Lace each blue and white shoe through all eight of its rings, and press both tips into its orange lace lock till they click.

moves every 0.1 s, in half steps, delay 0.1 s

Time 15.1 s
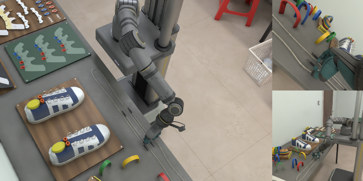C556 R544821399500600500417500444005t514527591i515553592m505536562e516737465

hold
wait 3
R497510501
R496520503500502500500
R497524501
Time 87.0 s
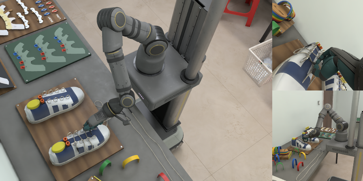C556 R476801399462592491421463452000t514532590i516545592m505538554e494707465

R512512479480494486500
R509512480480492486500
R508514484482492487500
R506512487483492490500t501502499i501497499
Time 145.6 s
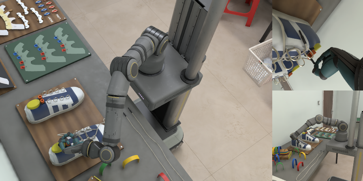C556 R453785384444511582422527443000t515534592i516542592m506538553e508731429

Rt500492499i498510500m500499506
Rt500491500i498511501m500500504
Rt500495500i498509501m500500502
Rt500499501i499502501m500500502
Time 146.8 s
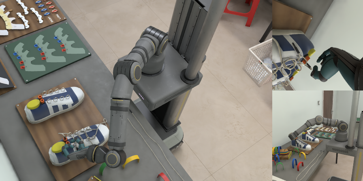C556 R460785377445525580421517441005t514526591i515553592m505537562e512733426

R531540506426508498500
R520548514441506499500
R515546516453504500500
R508534511471502500500
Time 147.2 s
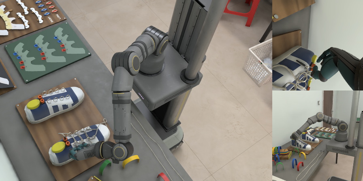C556 R466792375448558563419491442005t514526591i515553592m505537562e509725431

hold
hold
hold
hold
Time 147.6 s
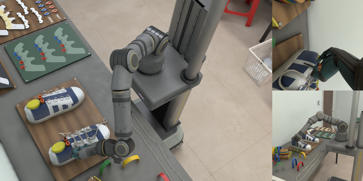C556 R467797376449566555419483444005t514526591i515553592m505537562e508724432

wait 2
R490500511513492495500
R484502519526486492500
R481504522524486491500
R485508517t500501500i500497500
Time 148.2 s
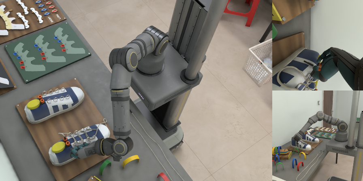C556 R466797378448562558421491439005t514526591i515553592m505537562e507723433

R490506511t500503500i500495500
R495504506
Rt500504500i500495500
Rt500499499i500495500
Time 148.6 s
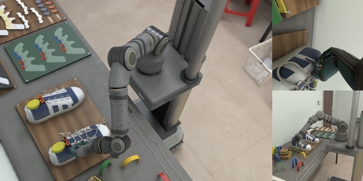C556 R464798380448561559422494437002t514528591i515548592m505537562e506723434

Ri500495500
Rt501502498i501498498
Rt502511495i502492494m500500498
R500498500496500500500t503519490i504486489m500500497
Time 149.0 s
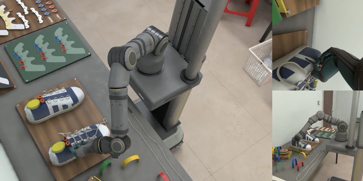C556 R464798380448561559422494437000t514528590i516544591m505537562e506723434

R505494494475502493500t504524485i504482486
R509488485451502486500m500500497e481468535
R517484477430502476500t503520487i503485488m500500497
R523478469422500472500t503516490i503487491
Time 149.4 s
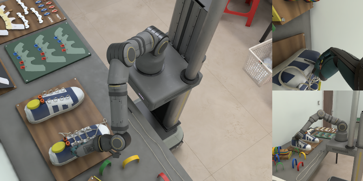C556 R466797378451573548421487440000t515533589i517541589m505537559e505720436

R529464456424494469500t502513493i502490494m500500497
R537454445431490468500t502511494i502491495
R541448435443488471500m500500498
R542452434456488475500m500500498
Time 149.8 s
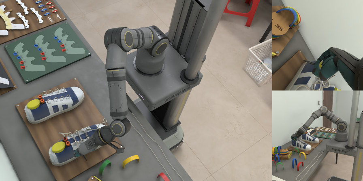C556 R472792369466594510420477445000t514533590i516541591m506537555e502712446

R535458444472494485500t502512493m500500498
R523460460489500490500m500501498
R501452489518516500500
R481444517547528504500
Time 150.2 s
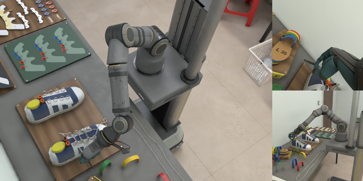C556 R478785359475597495419476447000t514533591i516541591m506537553e503709448

R466448539568536510500
R459462549578532512500t502514492i502488492
R453480553584522515500t503517490i503486490
R447490552585510518500t503519488i504485488
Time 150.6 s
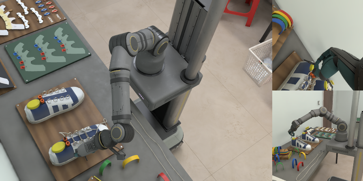C556 R472776366472589536411489456000t514533591i516541591m506538553e507713440

R442500552582498523500t504521485i504483485
R443508551578488528500t504523483i505481483
R447520548568480530500t504523482i505480482
R452526541555476528500
